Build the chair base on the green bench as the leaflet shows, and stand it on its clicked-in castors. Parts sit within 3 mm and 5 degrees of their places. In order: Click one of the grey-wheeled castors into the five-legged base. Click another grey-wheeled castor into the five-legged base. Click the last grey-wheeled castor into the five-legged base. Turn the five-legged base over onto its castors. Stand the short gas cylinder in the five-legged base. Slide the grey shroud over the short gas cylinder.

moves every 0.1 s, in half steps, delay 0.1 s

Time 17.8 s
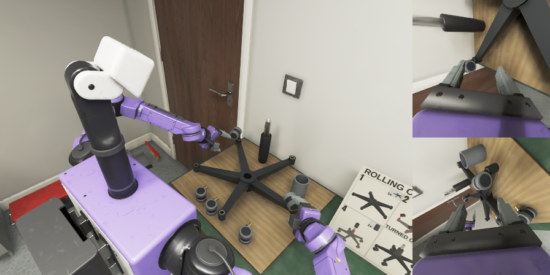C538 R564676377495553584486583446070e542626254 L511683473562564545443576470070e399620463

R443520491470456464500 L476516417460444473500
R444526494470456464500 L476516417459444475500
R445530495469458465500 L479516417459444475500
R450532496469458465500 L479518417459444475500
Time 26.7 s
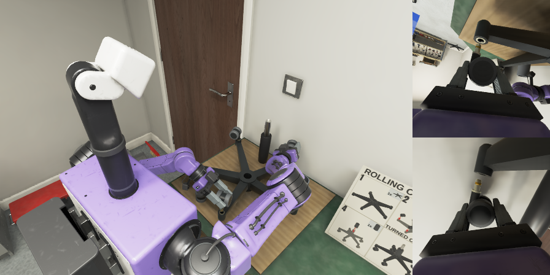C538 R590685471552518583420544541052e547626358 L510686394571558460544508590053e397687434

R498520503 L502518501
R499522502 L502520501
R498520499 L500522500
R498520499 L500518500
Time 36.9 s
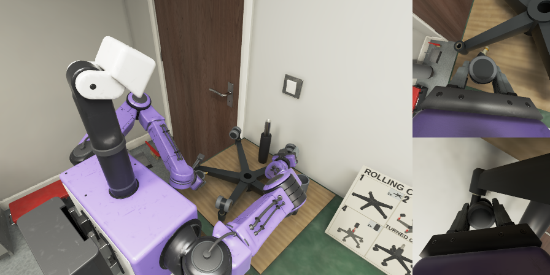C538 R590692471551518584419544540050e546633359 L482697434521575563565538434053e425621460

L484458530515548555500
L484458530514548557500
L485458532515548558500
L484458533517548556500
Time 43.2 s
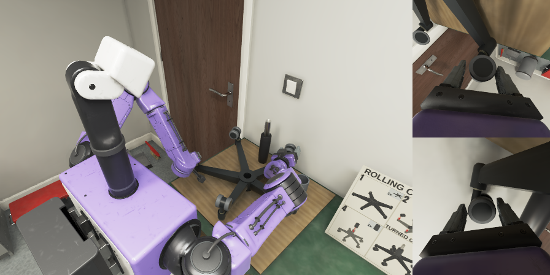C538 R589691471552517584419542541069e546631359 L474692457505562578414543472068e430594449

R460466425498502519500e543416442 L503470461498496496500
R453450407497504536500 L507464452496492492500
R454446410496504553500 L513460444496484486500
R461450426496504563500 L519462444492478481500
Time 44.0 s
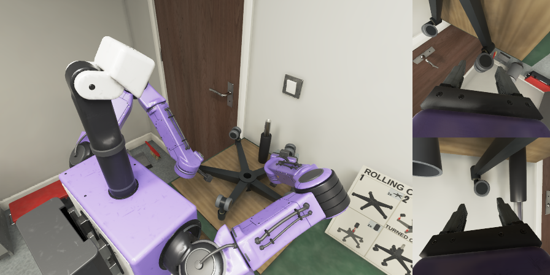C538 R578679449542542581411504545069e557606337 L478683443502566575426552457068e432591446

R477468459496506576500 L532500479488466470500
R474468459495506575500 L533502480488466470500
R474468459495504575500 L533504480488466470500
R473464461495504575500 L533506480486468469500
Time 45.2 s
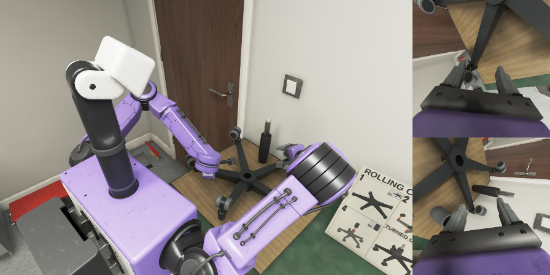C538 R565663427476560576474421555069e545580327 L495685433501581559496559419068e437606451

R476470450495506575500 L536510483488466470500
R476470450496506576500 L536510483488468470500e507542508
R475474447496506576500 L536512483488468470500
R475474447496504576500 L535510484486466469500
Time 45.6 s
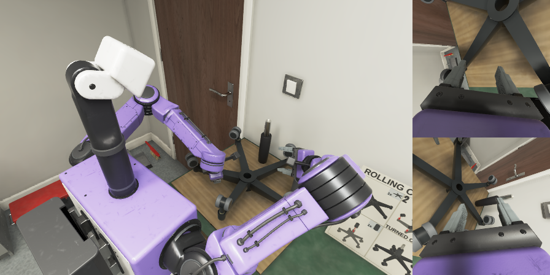C538 R561658419455547576511419557069e550583319 L501687430505584553523551417068e438612452

R475478447496504573500e530534452 L535512484486466469500
R478480447496504573500e527536453 L535512484486466469500
R478482447496506573500 L535512484488466470500
R479484445497506574500 L535514484488466470500
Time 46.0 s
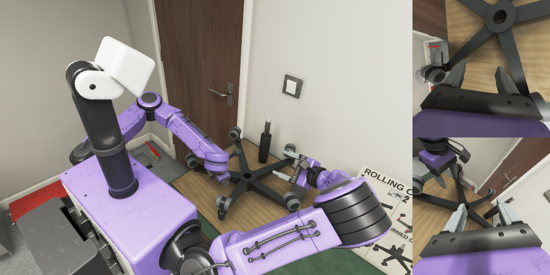C538 R557654411442527577545432558069e555588311 L507689428510587548547538421068e439619453

R481484447497506574500 L537514486489466469500
R481486447496504573500 L537516486488468467500
R482488448496504573500 L538516487488468467500
R482492448496504573500 L539520490488468470500
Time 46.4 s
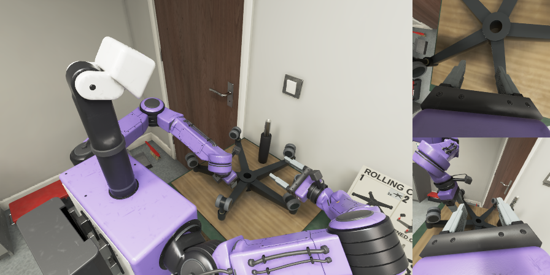C538 R554651402439502579572458556069e559596301 L513691425516588545568523430068e441625453

R484496446496506573500e510550442 L539526493490470474500
R486498443496506573500e504548440 L541530494492476478500
R484500436496506573500e498548432 L541534497492480481500
R482504430498506570500e493548425 L536534500494486485500
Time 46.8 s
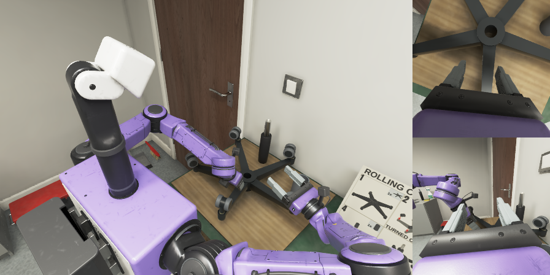C538 R551650393446479581584494554069e560604291 L520695424522588542581507442068e442632452

R478510421499504560500e485540425 L526530503496492489500
R477512423498504547500 L516524505
R478512437499502530500 L509518505
R483510456500500516500 L505512504500500500500
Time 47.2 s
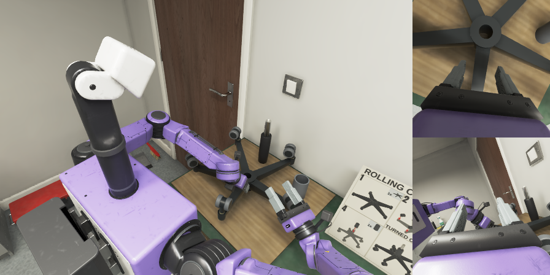C538 R548652380460463584582525551069e558610279 L525700424526587541585500448068e444638450

R490508474 L503508502
R496506486 L503506502
hold
hold
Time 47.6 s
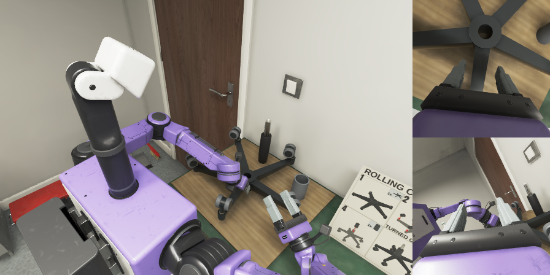C538 R546653374463460584580531551069e557611275 L526702424526587541585500448068e444639450

hold
L506524515
L514550531500498500500
L519570540
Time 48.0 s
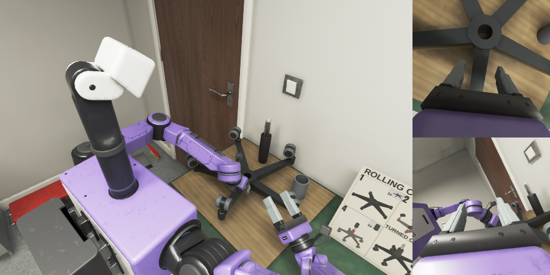C538 R545653374462460583580531551069e557611275 L526704425526587541585500448068e444639450

L522572540
L518558532
L513544523
L507526513
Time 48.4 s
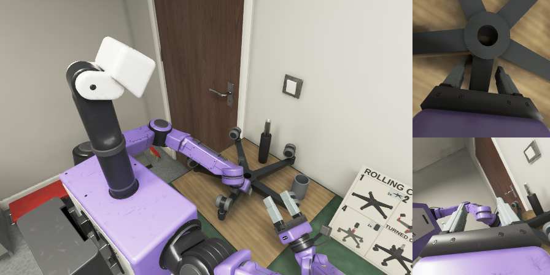C538 R546653374462460584580531551069e557611275 L530715432525588541586500448068e444646448

L504514508
L502506504
hold
hold
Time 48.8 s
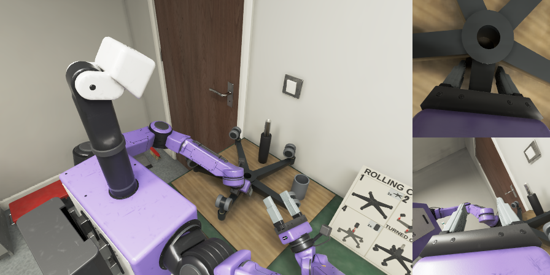C538 R546653374462460584580531551069e557611275 L530718433525587542586500448068e445648447

hold
L498500499500500500460
L498500499500500500460
L500500500500500500460
L501500498500500500490
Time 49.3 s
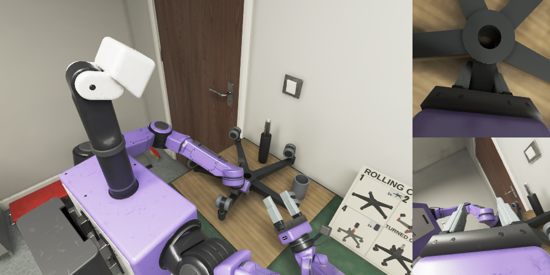C538 R545653374462460583580531551069e557611275 L530718433525587542586500448041e444648447

L500500500500500500490
L500498500500500500490
L501488498
L501466496
L500434487
L501396476
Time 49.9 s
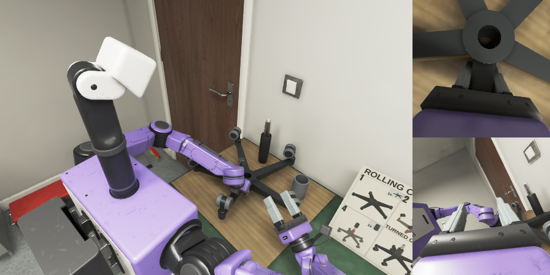C538 R546654375462460584580531551069e557611275 L530716433524588540586500449041e444647448

R497498495500500500500 L501368463500500497500
L498348450492500497500
L499354446477502500500
L499370453468500502500
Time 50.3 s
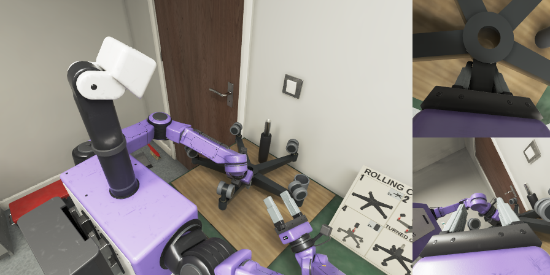C538 R546653374462460584580531551069e557611275 L530698426522592534586499448041e445638449

L501386460461500505500
L500392464458498505500
L502392466458498505500
L500394467458498505500
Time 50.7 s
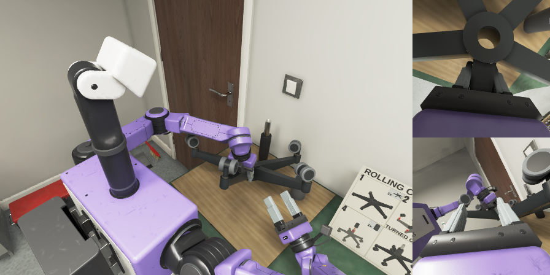C538 R546654374462460584580531551069e557611275 L530681419515599506586490450041e445633450

L502400468459494506500
L505406471461486505500e508492493
L508412473462478503500
R497498498 L511418476464472500500
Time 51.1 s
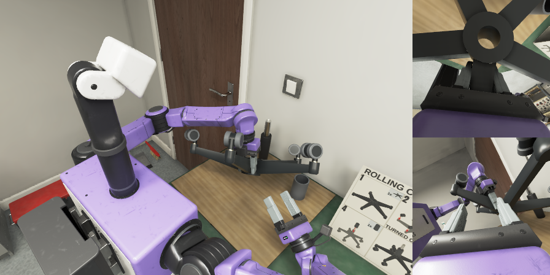C538 R546654374462460584580531551069e557611275 L530666414510597478589482459041e446631449

L511424476466468498500
L512428479467466500500
L510428480467466497500
L509428482467468494500
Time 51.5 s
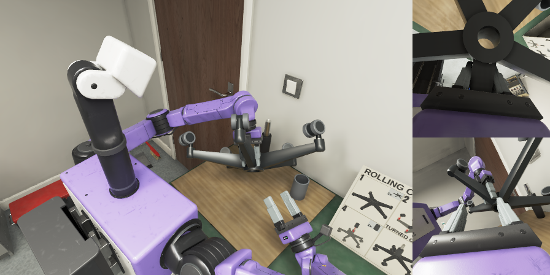C538 R546653374462460584580531551069e557611275 L533655410514589457596476483041e447633448

L508430483468468492500
L507430485466468491500
L506430487466468491500
L504430488466470488500
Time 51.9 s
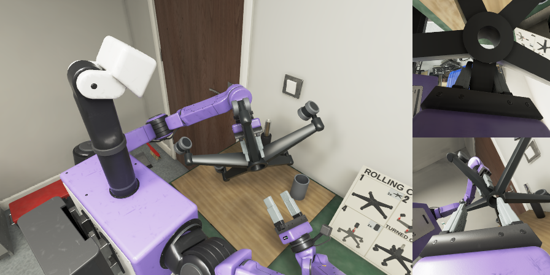C538 R546653374462460584580531551069e557611275 L535644407528577442596472509041e446639449

R491498511 L503432487468468485500e481534505
R481498531 L503430487471466485500e473524512
R466498562 L500430484476468486500e472508516
R454498594e531528558 L498430483480470487500e472494519
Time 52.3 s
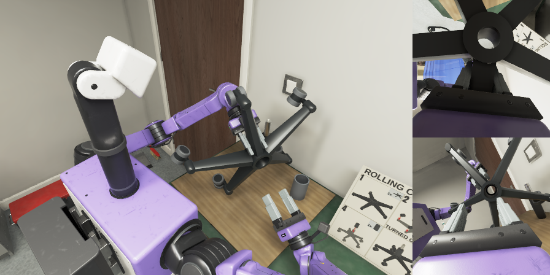C538 R545653377462460584580531551069e557612276 L537634405546561435589470536041e442647449

R447500609e537518588 L496436482487478490500e479482517
R447502606e535506601 L497446485495486493500e486474514
R455502587 L496460489501496496500e496466512
R466500562 L495474493e494472511
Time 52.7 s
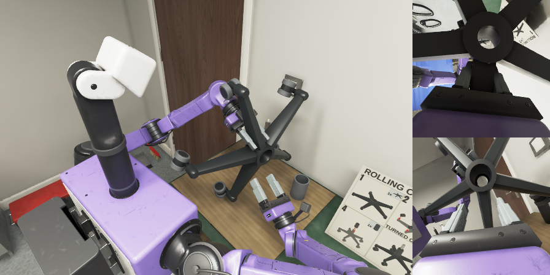C538 R537653395462460583580531551069e563615288 L537625402558551436581471550041e439647451

R479498537 Le497478508
R488498519
R494498508 L496490499
L496490499506500499500
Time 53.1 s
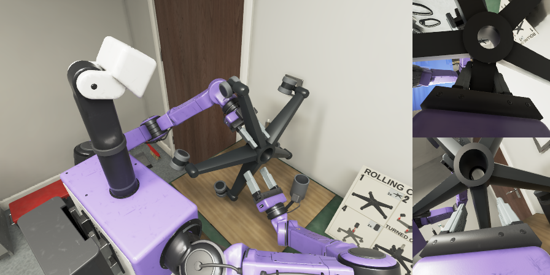C538 R534653401462460583580531551069e565616297 L537623401558551437581470550041e438644452

hold
hold
hold
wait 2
R495498496
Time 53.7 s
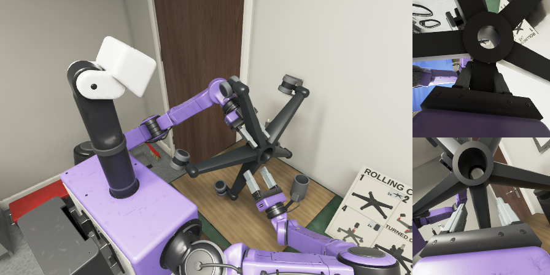C538 R534654402462460584580531551069e565616297 L537623401558552437581470550041e438643452

R494496495 L494492498
hold
hold
hold
hold
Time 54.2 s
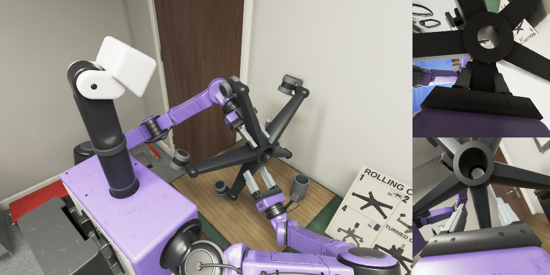C538 R533653401462460584580531551069e565616297 L537623401558552437581470550041e438643452

R486488524498500499500
R474476549
R465468567
R464466568
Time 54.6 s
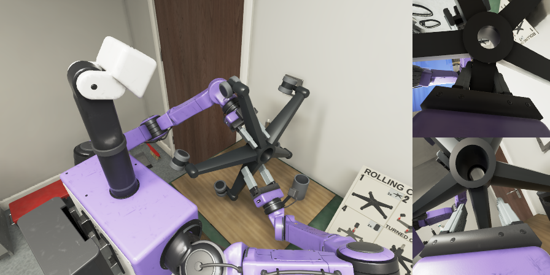C538 R531651406462461584580531551069e565615299 L537623401558552437581470550041e438643452

R470472558
R476478540
R485486522
R491492511
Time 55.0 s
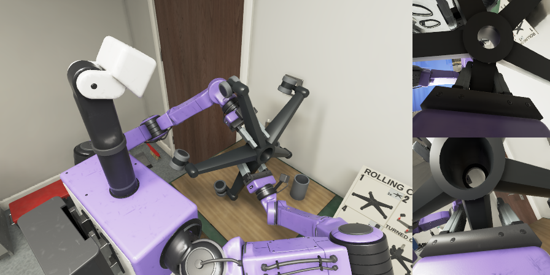C538 R527647416462461584580531551069e565614308 L537623401558552437581470550041e438643452

hold
hold
hold
R497498498
hold
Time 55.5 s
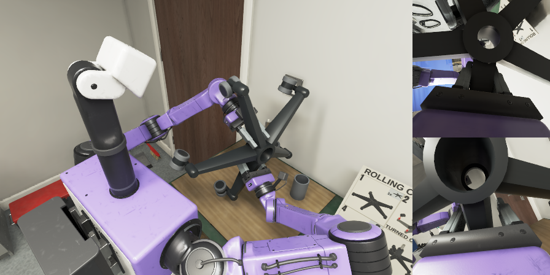C538 R526647417462461584580531551069e565613309 L537623401558552437581470550041e438643452

hold
R497498498500500500460
R497498498500500500460
R497498498500500500460
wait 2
R497498498500500500460
R497498498500500500460
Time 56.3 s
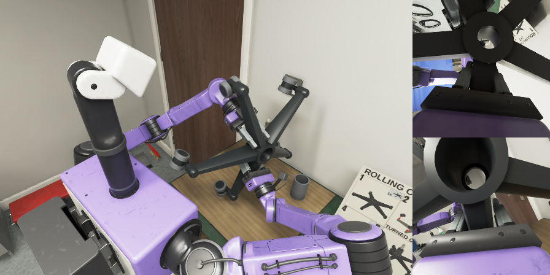C538 R526647417462461584580532551041e565613309 L537623401558552437581470550041e438643452

hold
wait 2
L496498499501500498527
L494496501
L492498501
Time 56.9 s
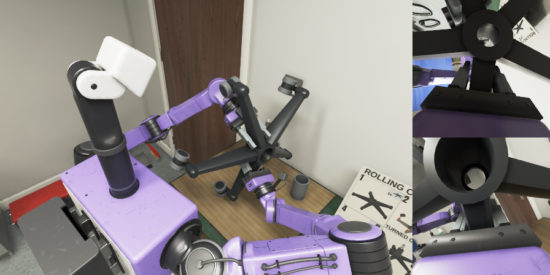C538 R526648417463462585580533550041e565613309 L537622401558551437581469550064e438643452

L489498504
L478490515502500501500e478484515
L464480533e458468528
L436470562e424454542
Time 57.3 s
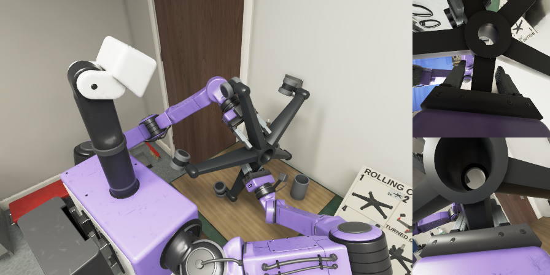C538 R527648416463461584580533550041e565614309 L535621403558552437581469550068e437643453

L409466583e397450546
R494490501 L387472602e368456544
R494488501 L376486606e353460534
R498476503495498493500 L371502605506504499500e350468522
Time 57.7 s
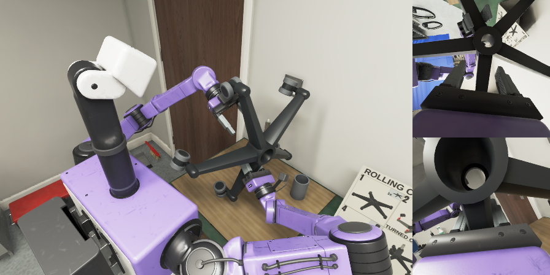C538 R526647416463461584580533550041e565614309 L521617417558552438581469550068e422635461

R499464504489494489500e486448486 L371514602514506496500
R504460508478488480500e476426481 L376524596532514492500
R509468512471482472500 L381528589548520487500e385474491
R513478516466480466500 L393532581559526483500
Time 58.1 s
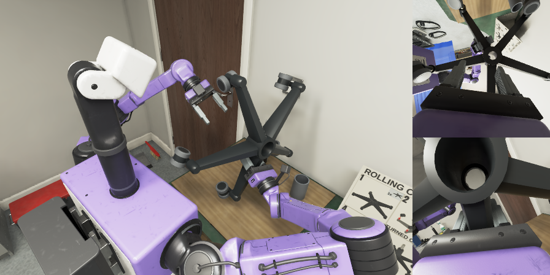C538 R527643417456472585579533551041e564607307 L500619434558556441581461543068e398631463

R519492518463482463500 L406532574566528481500
R522502515461482462500 L415534568566528481500
R524506514467482464500 L418532565569528480500
R527512511470482464500 L418532565569526480500
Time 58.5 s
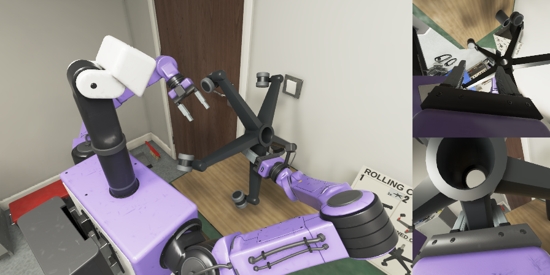C538 R530644420442504582579530554041e556591309 L485625447558568455580441513068e382627460

R530516511471482462500 L419530564569526480500
R528518509474482462500e450456560 L419530564568526482500
R528518507475482460500 L420530562566528481500
R531518506475482460500 L420530562566528481500
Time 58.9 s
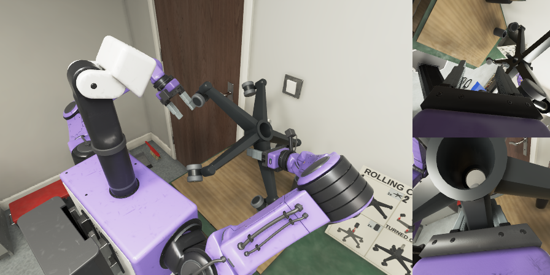C538 R535649422437535570578524558041e547580319 L472630459561575475571434476068e367626454

R532518505477482459500 L422530563566528481500
R532516505478480460500 L422530561567526479500
R532516505481482460500 L423530559567526479500
R530514504483480461500 L423530559567526479500
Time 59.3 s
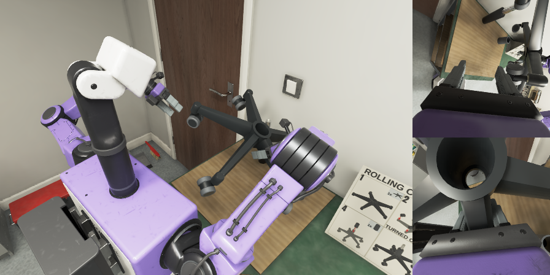C538 R540654423442563552575515564041e537574330 L460636470567573493557442441068e352625443

R530514504484482459500 L423528559567526479500
R528518507484480459500 L423528559566526481500
R528526509485482460500 L421528558566526481500
R522558515491484470500e479528559 L416532561567526479500e462512422
